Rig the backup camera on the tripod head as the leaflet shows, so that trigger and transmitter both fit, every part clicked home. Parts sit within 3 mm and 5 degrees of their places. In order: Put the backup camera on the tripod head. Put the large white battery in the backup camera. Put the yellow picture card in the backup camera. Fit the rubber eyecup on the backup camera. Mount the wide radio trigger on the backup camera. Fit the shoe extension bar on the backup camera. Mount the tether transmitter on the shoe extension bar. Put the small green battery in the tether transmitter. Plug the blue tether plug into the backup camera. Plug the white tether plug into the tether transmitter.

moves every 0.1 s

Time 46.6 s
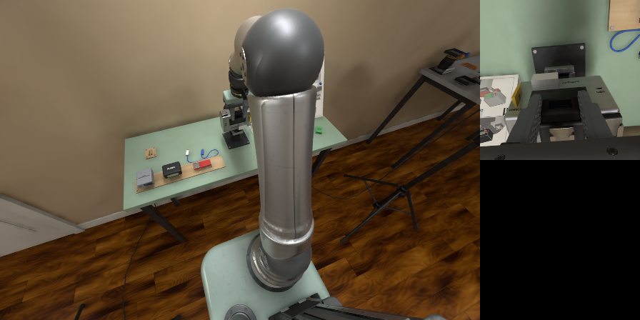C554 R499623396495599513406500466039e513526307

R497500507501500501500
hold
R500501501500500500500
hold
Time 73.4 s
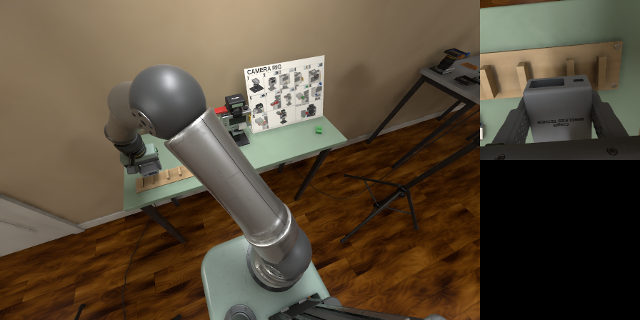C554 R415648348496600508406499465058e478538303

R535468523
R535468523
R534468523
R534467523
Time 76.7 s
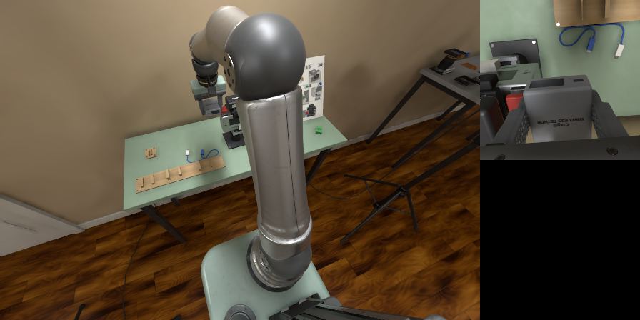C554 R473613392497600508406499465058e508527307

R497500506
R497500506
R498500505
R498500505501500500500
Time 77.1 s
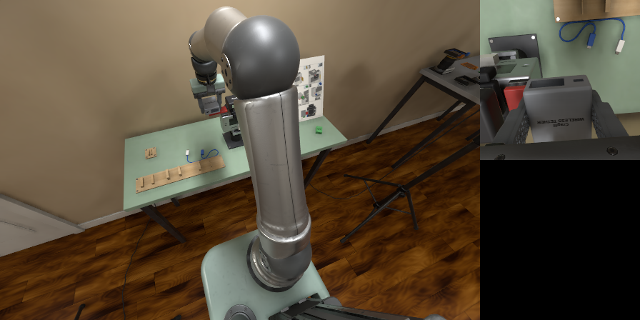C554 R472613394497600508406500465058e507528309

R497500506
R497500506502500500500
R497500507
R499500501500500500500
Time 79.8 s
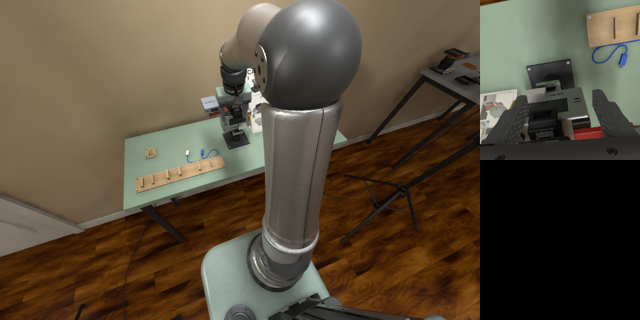C554 R498615384497599510403500475070e517522297

R550517514500507500500
R550517514501507499496
R549516513501507499500
R549516513501508500496
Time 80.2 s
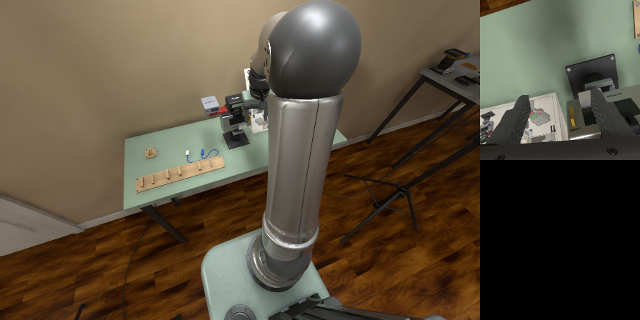C554 R520623390499599511401500486062e520523302

R550516513501508500500
R550516513501507500496
R549516513500507500500
R549516513501507500496
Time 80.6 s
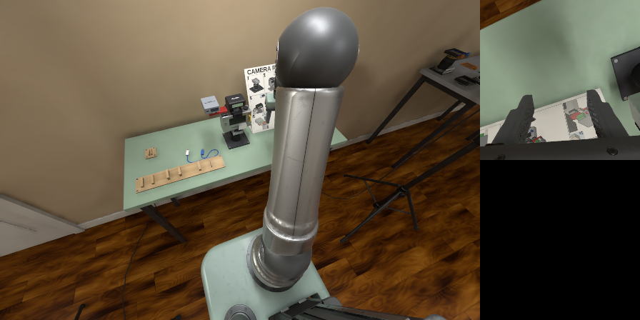C554 R542630396500599511400500497054e525527311

R549516513501507499500
R549516513501507499500
R549517514501507500500
R550517513501507500497
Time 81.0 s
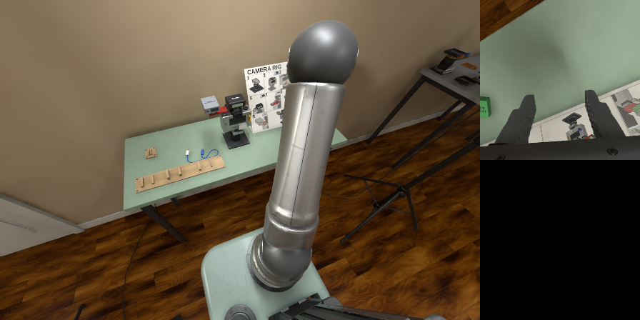C554 R564637402501599512400500508051e532532321

R550516513501507500500
R549516513501507500500
R549516513501507499500
R549517513501507499500
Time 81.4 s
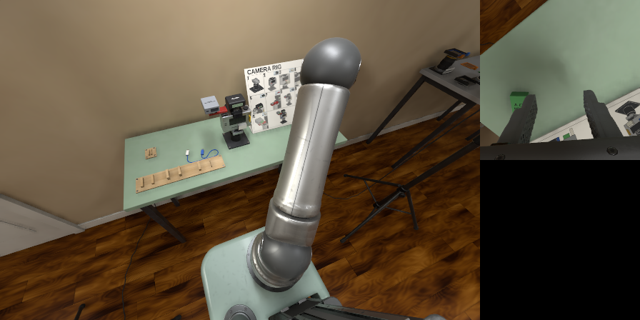C554 R585644408503599513402501518051e542541331

R547517512501507500500
R543518512501506500500
R530520509501504500500
R516521506500502500500
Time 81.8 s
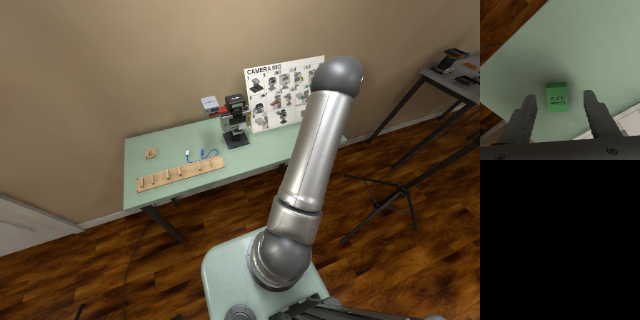C554 R601653412503599513403500526051e552552339

R506513503
hold
hold
hold
hold
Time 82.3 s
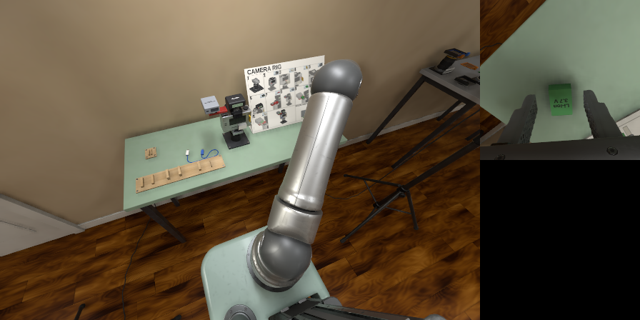C554 R602655413504599513403500526051e553554340

R500511502500501500500
R501521505500502500500
R501522505
R501516503
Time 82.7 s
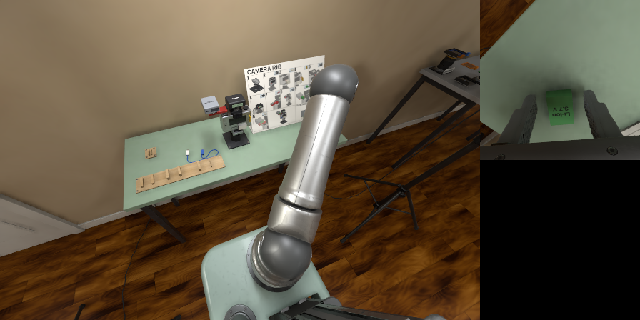C554 R603662414504599513404500528051e554558343

R501511501
R500508501
hold
R500501500
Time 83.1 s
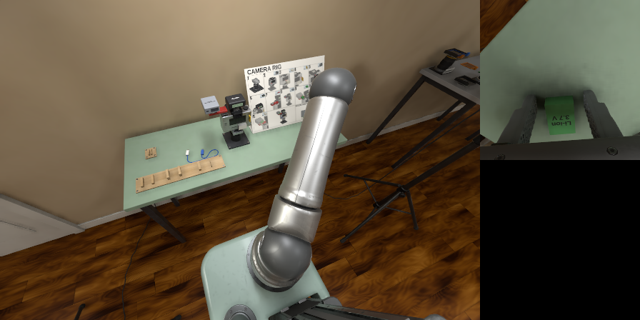C554 R603665415504599513404500528051e555560344

R500500500500500500460
R500500500500500500460
R500500500500500500464
hold
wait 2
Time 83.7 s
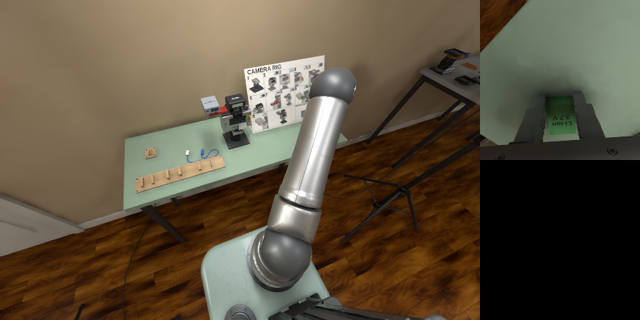C554 R603665415504599513404500528029e555560344

R496490498
R490480496500498500500
R477476492500496499500
R463478487500494500500
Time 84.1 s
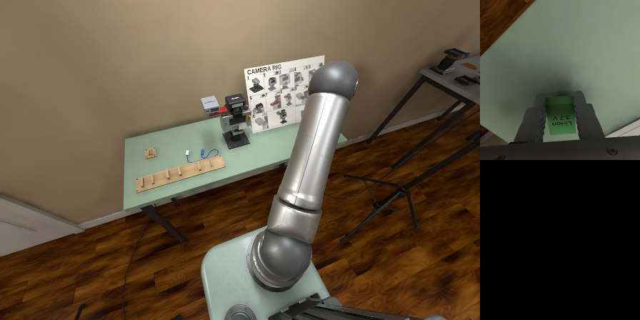C554 R598659412504599514403500525029e551554341

R455479485500493500500
R455480484500493500500
R455481484499493500500
R454480484499493500500
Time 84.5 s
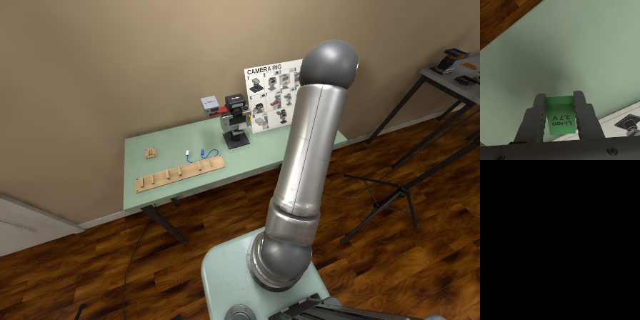C554 R578650406503599514401501514029e540541331

R455480484499494500500
R455480484500494501500
R455480484500493501500
R455481485499493500500
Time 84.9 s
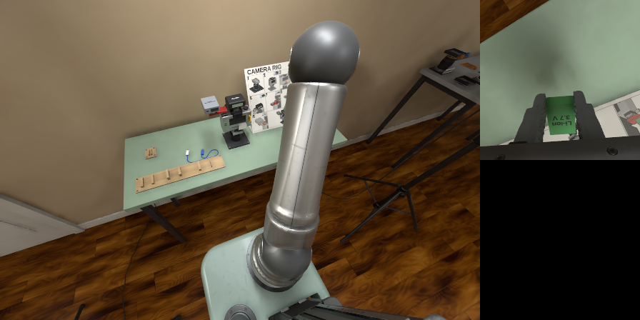C554 R558641398501599514400500504029e531532320

R455481485499493500500
R455480484500493500500
R455480484500493500500
R454480484500493500500
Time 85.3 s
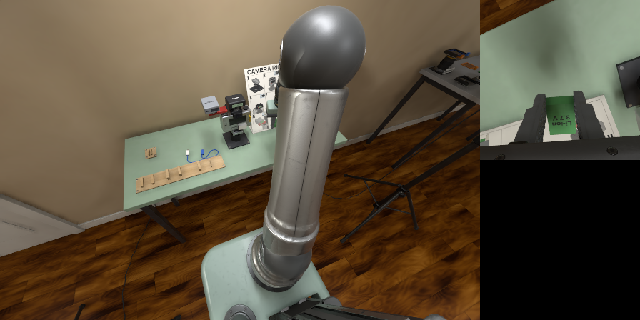C554 R538632392500599514400501494029e525525308

R454481484499493501500
R455481484499493501500
R455481485500493500500
R454480484500493500500
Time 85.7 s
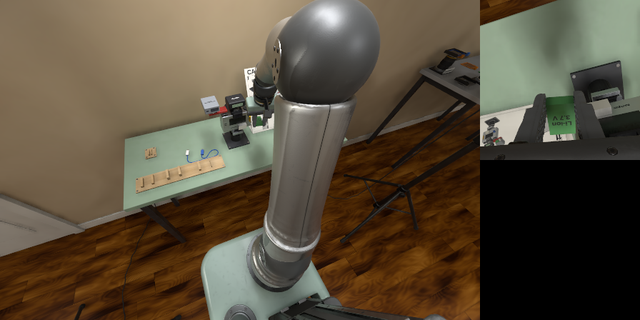C554 R518623384498599514401501483029e522521297

R455480483500493500500
R455481484500493500500
R454481484499493500500
R456481485499493500500
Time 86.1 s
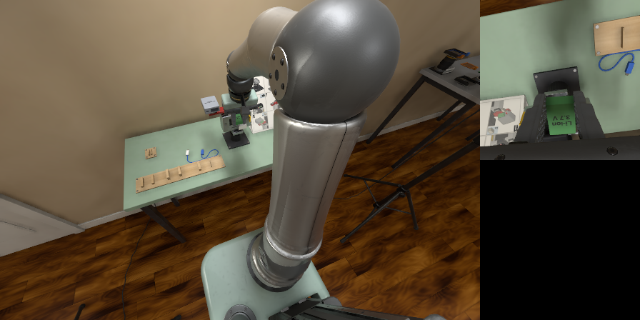C554 R497615377497599513404501473029e520520290

R460483489500494501500
R465486494500495501500
R476493502
R487498508500499500500
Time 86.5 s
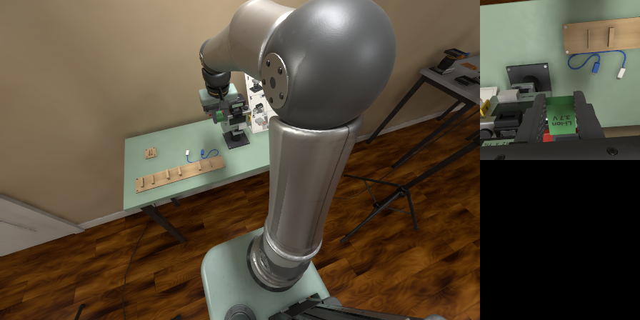C554 R483609375496599513406501466029e518520289

R495500507
R499500503
hold
hold
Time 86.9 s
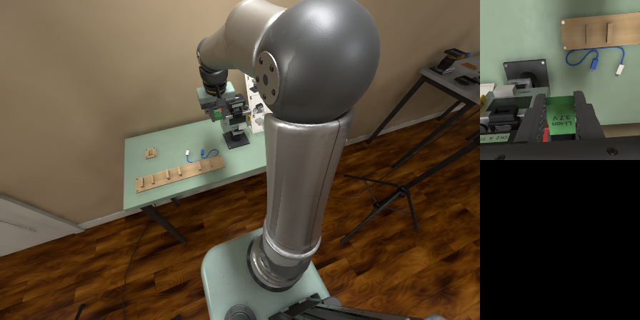C554 R481609376496599513406501465029e517520290

hold
R500500502
R499500503
R499500505
R498499505
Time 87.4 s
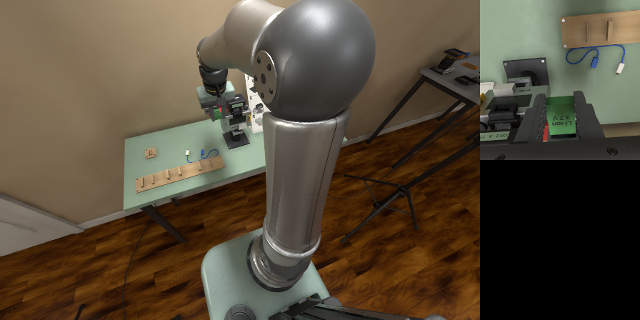C554 R481609378496599513406501465029e517520292

R498500505
R498500505
R498500505
R498500505
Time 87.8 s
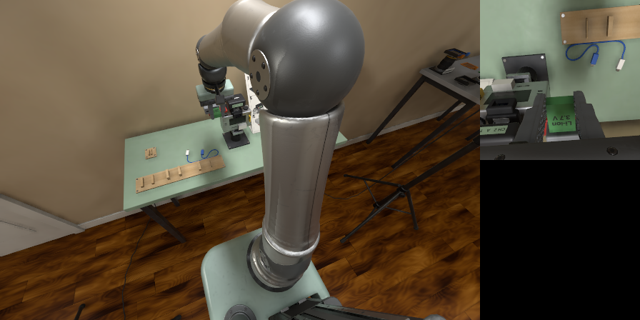C554 R480609380496599513406501465029e516521294

R498500505
R498500506
R498500506
R498500506
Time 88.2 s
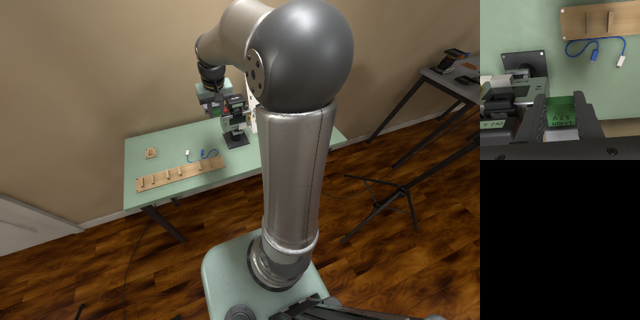C554 R479609382496599513406501465029e515522296

R499500506
R498500506
R498500507500500500500
R498500507
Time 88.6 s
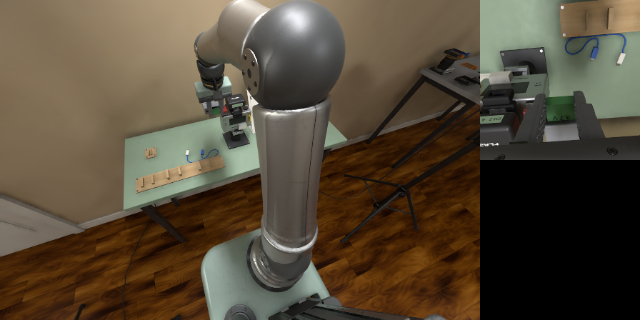C554 R479609384496599512406501465029e514522298

R498501508501500501500
R498500508502500501500
R498500508
R498500507
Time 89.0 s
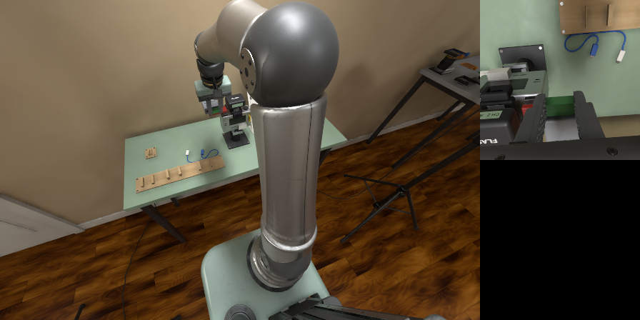C554 R478609386495599512406500465029e513523300

R500501501500500500500
hold
hold
hold
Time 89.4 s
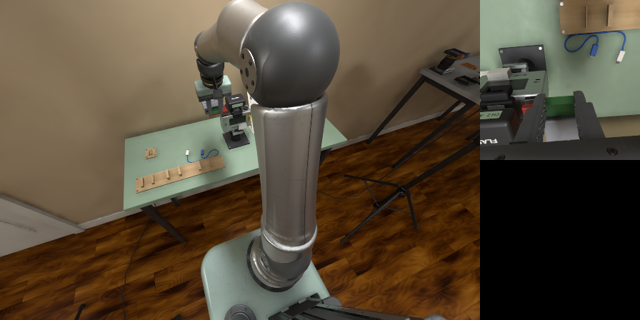C554 R478609385495599512406500465029e514523299

hold
hold
R500500500
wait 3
R500500500500500500510
hold
hold
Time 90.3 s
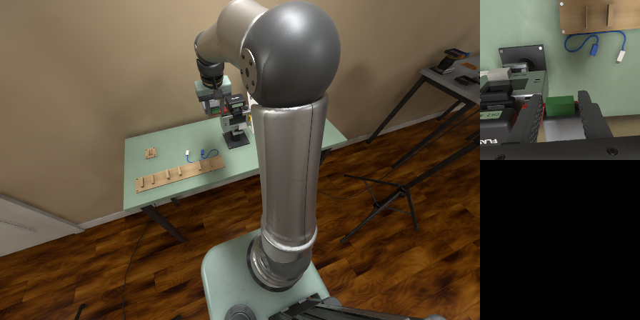C554 R478609385495599512406500465039e514523299

hold
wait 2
R502501489501501500500
R503504478503502500500
R495518478507506501500
